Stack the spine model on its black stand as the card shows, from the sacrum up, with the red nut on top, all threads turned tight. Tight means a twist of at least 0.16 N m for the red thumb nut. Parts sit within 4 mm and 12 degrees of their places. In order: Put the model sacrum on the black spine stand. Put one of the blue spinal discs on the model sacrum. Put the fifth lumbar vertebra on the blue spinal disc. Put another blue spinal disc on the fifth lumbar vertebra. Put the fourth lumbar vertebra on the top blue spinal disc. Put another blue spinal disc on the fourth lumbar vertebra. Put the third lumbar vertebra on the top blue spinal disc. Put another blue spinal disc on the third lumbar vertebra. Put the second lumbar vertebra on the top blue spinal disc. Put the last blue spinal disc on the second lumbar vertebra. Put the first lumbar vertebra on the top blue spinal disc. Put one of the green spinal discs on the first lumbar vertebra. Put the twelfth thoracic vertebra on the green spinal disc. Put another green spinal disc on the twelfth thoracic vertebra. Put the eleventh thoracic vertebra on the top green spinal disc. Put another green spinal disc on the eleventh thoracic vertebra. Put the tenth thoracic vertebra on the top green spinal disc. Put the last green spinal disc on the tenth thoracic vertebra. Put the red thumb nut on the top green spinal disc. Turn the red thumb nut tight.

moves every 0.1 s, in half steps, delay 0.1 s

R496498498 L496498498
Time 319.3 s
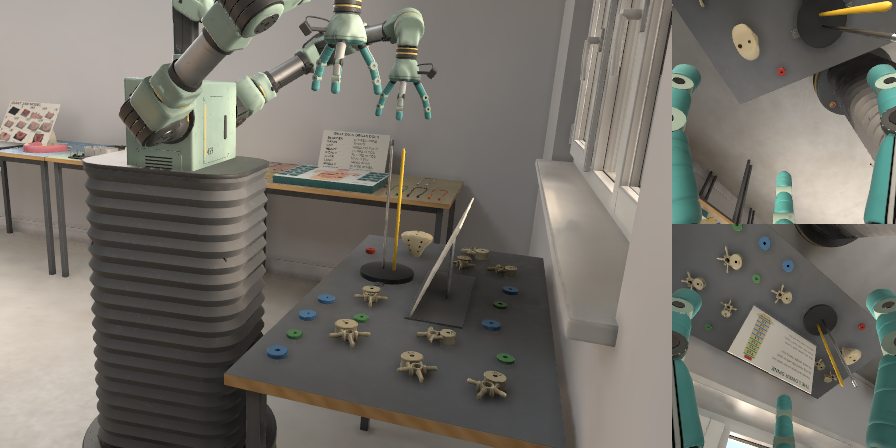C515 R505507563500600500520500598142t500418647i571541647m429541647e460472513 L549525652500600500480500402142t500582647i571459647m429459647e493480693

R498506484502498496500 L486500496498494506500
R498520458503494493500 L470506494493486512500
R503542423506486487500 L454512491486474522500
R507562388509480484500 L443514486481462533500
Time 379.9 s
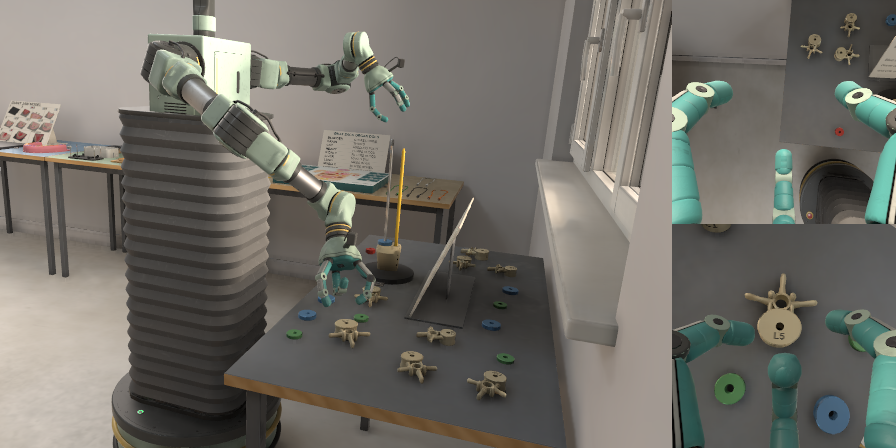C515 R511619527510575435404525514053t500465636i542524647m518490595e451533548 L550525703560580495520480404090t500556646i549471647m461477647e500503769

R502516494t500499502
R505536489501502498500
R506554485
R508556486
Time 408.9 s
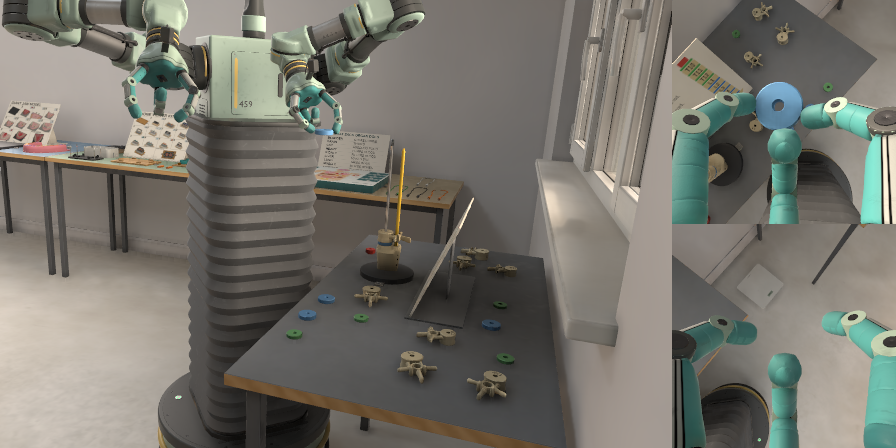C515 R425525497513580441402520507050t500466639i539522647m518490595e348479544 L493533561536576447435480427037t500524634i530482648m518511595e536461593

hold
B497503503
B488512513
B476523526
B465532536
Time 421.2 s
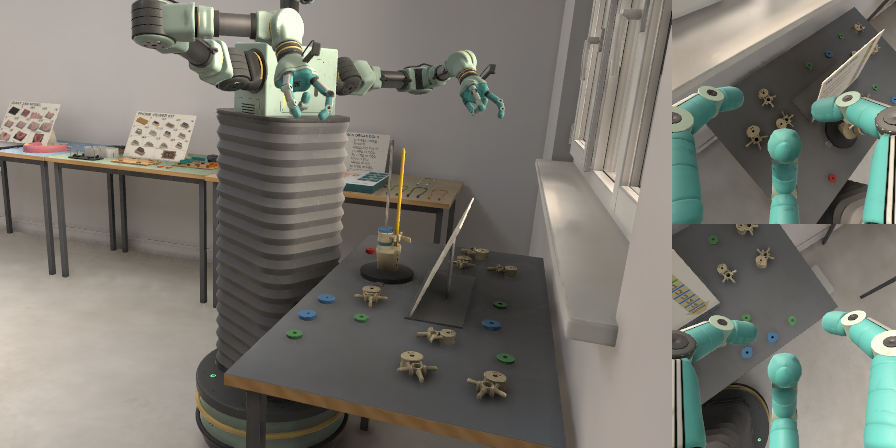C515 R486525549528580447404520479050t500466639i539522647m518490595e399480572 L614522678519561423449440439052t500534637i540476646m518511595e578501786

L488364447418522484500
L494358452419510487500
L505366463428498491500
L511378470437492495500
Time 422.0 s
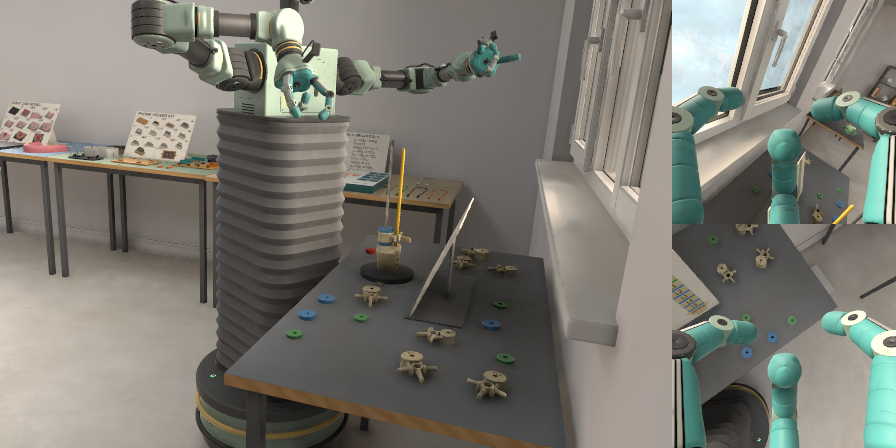C515 R486525549528580447404520479050t500466639i539522647m518490595e399480572 L618481664522488403439421496052t500534637i540476646m518511595e578500786

L526466489486472513500
L530486491497468518500
L533504490504464521500e515462474
L531526489516462524500e517464470
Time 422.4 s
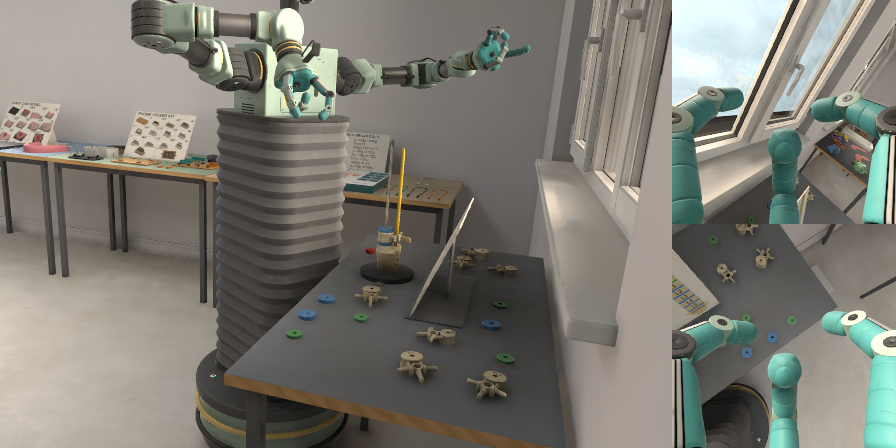C515 R486525549528580447404520479050t500466639i539522647m518490595e399480572 L624476662539483410446416493052t500534637i540476646m518511595e580496782

L526550489528462527500e518466468
L513574495542464529500e518466464
L501594503554466532500e518466464
L478592510564470529500e518462458
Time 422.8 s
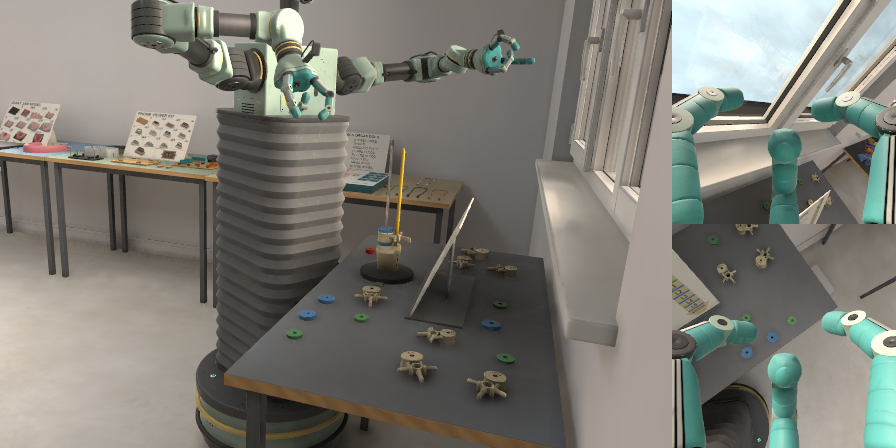C515 R486525549528580447404520479050t500466639i539522647m518490595e399479572 L630485660559504419463412469052t500534637i540476646m518511595e583490778

L455578518570476525500e517454455
L433560530575484519500e513448455
L417552541581492515500
L414544548580498512500
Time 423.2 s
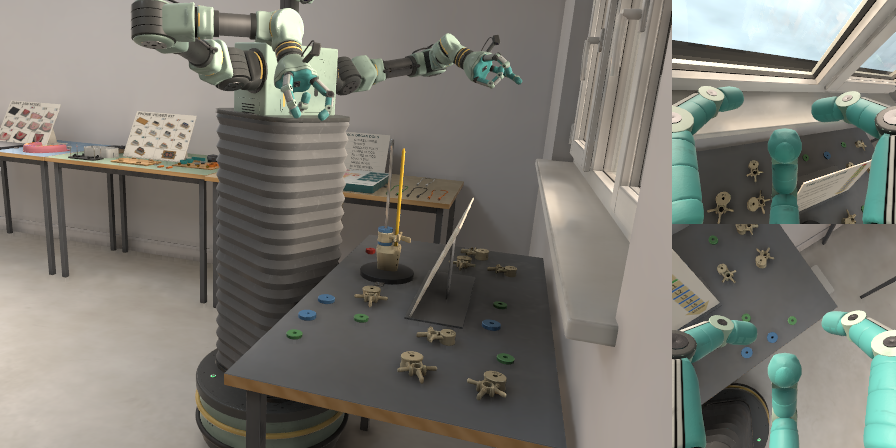C515 R486525549528580447404520479050t500466639i539522647m518490595e399479572 L623500664565541436481428434052t500534637i540476646m518511595e585484772

L418536550573500512500
L433526545559502510500e502450466
L449516539545502506500e501464472
R499498502 L467510527529502504500
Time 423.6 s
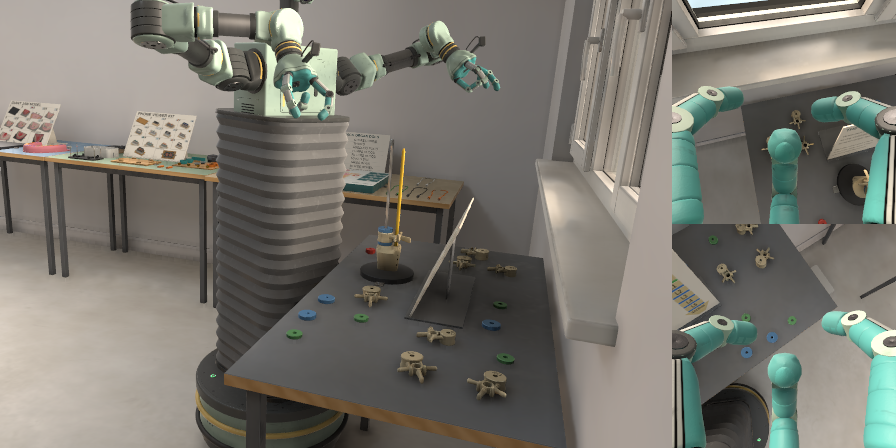C515 R486525548528580447404520479050t500466639i539522647m518490595e399479572 L610507672562566458483458411052t500534637i540476646m518511595e585474766

L482504516
L492500508506500502500
hold
hold
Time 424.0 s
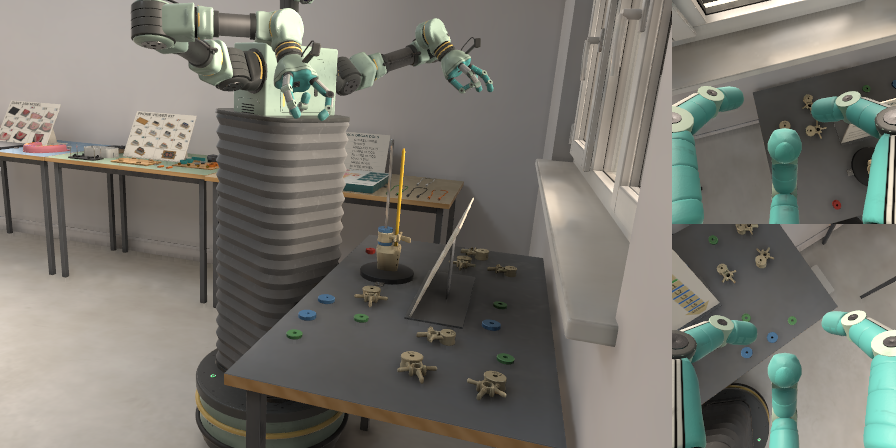C515 R486525549528580447404520479050t500466639i539522647m518490595e399480572 L607508675561571464483467407052t500534637i540476646m518511595e585472765

hold
L507512499501490503500
L519530495504480506500
L532552492507468509500
L539568491508460512500e523490427
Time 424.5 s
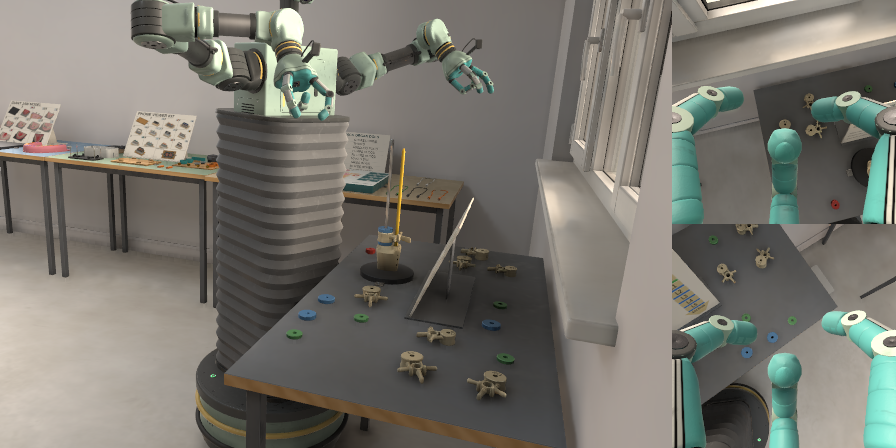C515 R486525549528580447404520479050t500466639i539522647m518490595e399479572 L608510674561572467487467406052t500534637i540476646m518511595e586471763

L541586491509448515500e527496411
L543600492509440519500e528502399
L535606495508434521500e528514394
L527606498507432525500e524522397
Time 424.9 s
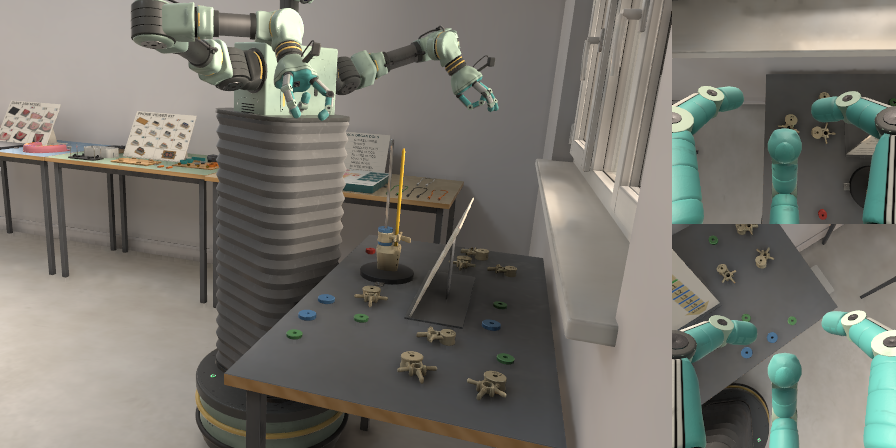C515 R486525548528580447404520479050t500466639i539522647m518490595e399479572 L615524673561578487516472405052t500534637i540476646m518511595e589469750

L516604503505430524500e522534407
L509602504502430525500e520542417
L501600507501430524500
L497596507497430523500
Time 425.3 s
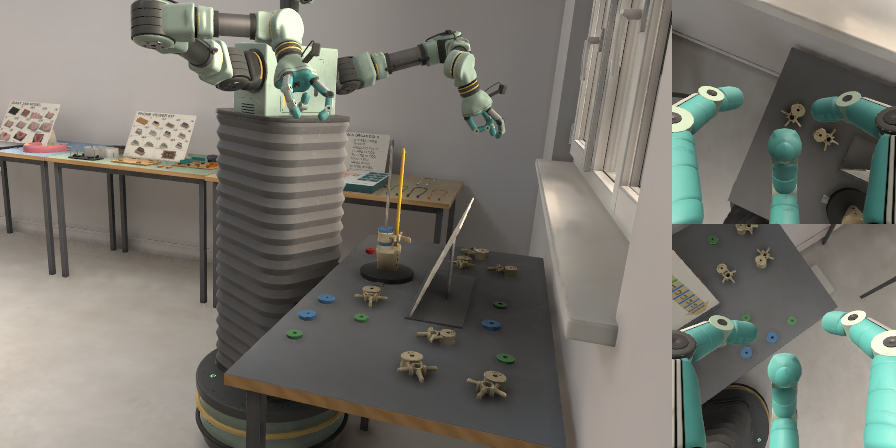C515 R486525548528580447404520479050t500466639i539522647m518490595e399479572 L619542673549586513555481419052t500534637i540476646m518511595e593474735

L493594510495430522500
L492592509493430521500e512558457
L490590509492430518500e511562470
L490588509490430518500
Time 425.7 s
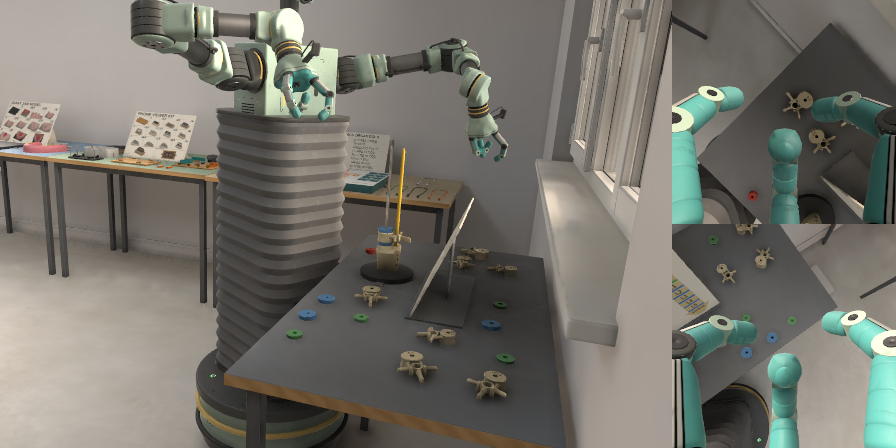C515 R486525548528580447404520479050t500466639i539522647m518490595e399479572 L618559675528592527585489448052t500534637i540476646m518511595e595481726

L491584507489428515500
L493582506487428514500
L494580504488428512500
L495578502487428510500
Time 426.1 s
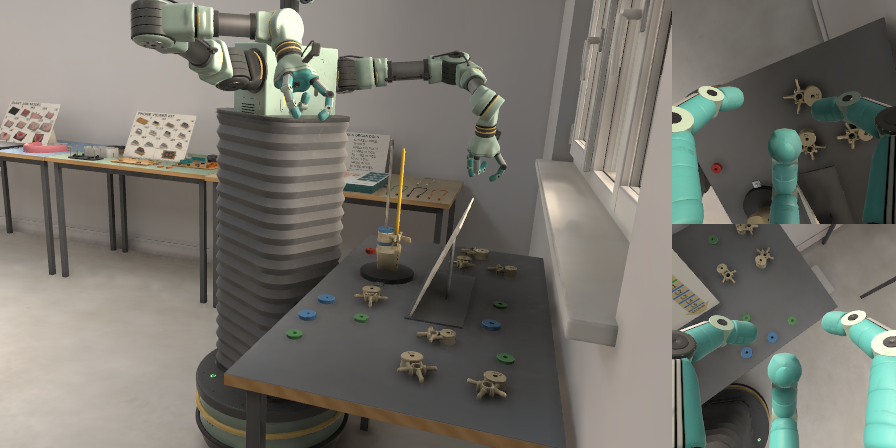C515 R486525548528580447404520479050t500466639i539522647m518490595e399479572 L616574676507595529599497488052t500534637i540476646m518511595e597490722

L497576501488428508500
L500574500486428507500
L503572499487428505500
L505570498486428503500
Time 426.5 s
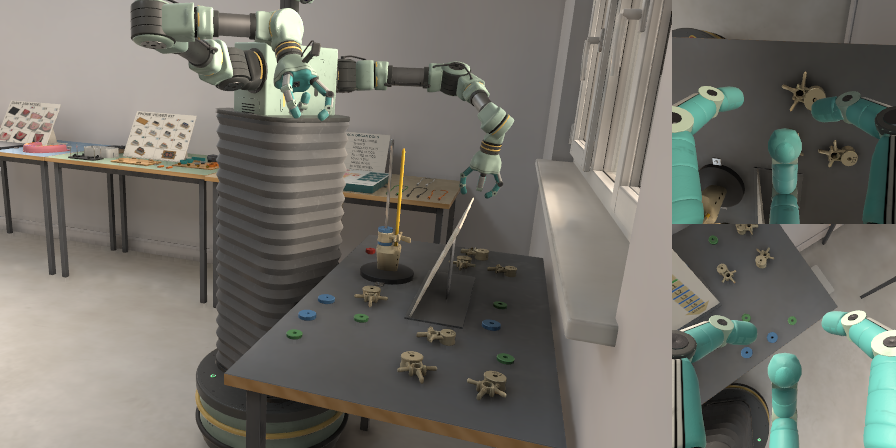C515 R486525548528580447404520479050t500466639i539522647m518490595e399479572 L615588676490597522596503529052t500534637i540476646m518511595e597499722

L509568495487428501500e499542497
L512566492487426501500
L515564491487426499500
L515564489487426499500
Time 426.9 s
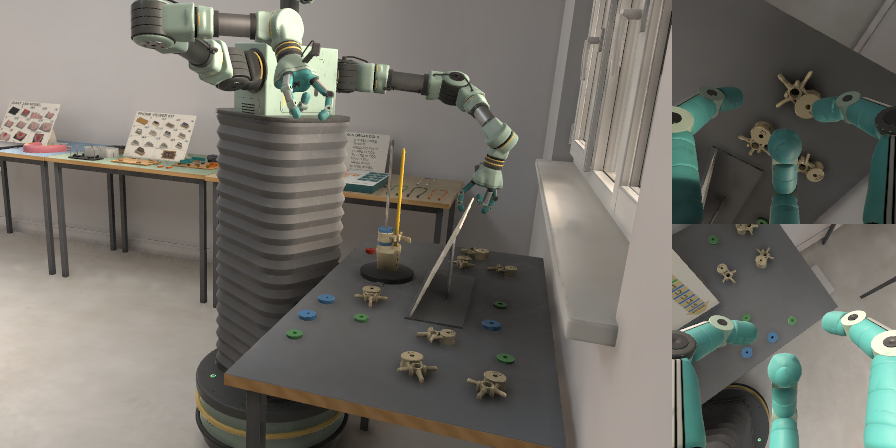C515 R486525549528580447404520479050t500466639i539522647m518490595e399479572 L616600674482598509575508566052t500534637i540476646m518511595e597506723

L518562488488430497500
L518558488488434497500
L515548491491446496500
L509536495493460495500
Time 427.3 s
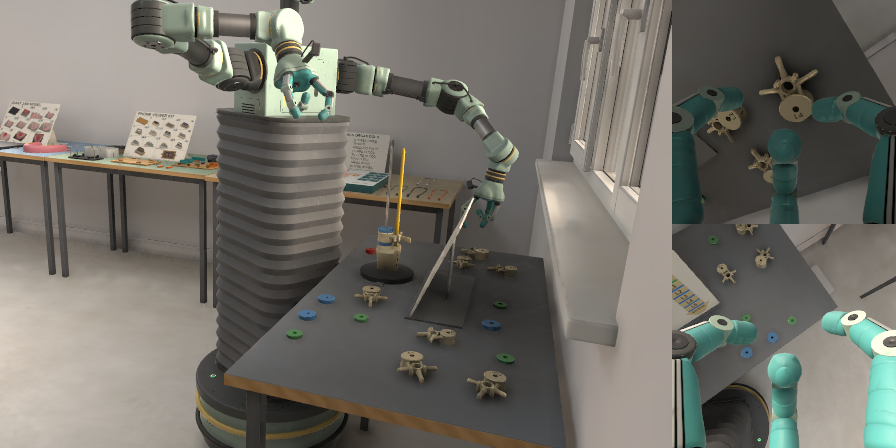C515 R486525549528580447404520479050t500466639i539522647m518490595e399479572 L620611672482598494542513590052t500534637i540476646m518511595e596513723

L505524498495472496500
L501514498497482497500
hold
L497502501
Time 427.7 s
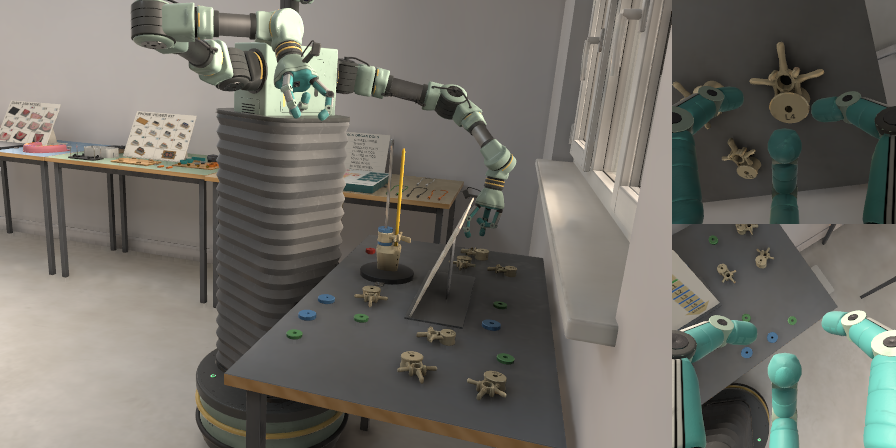C515 R486525549528580447404520479050t500466639i539522647m518490595e399479572 L621616670486598488523515596052t500534637i540476646m518511595e596517724

hold
hold
hold
L507514494t500501501
